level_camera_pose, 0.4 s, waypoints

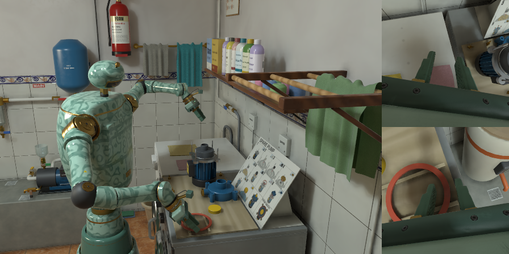R 18 756 1151, 66 75 2, 4 0 -100, 35. L 66 498 1864, 60 79 -16, -26 1 -97, 37. Base. Camera 797, 0 28 96, 100 0 0
R505689538566575502504500400035 L517625716560579484474501403037 B500500500

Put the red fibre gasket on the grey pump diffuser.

R505692538566575502504500400035
